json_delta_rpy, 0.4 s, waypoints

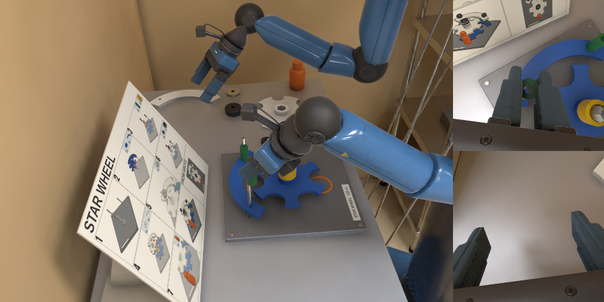R 531 -277 967, 62 16 -77, 24 -97 0, 89. L 431 100 1004, 47 -39 -79, -64 -77 0, 18. Base. Camera 473 755 1611, 0 -76 -65, -100 5 -7

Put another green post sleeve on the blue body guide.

{"right": {"position": {"x": 0.2, "y": -0.2, "z": -0.2}}, "left": {"position": {"x": 7.3, "y": -5.5, "z": -13.2}, "rotation": {"roll": -0.1, "pitch": 0.0, "yaw": 0.0}, "grip": 0.00}}
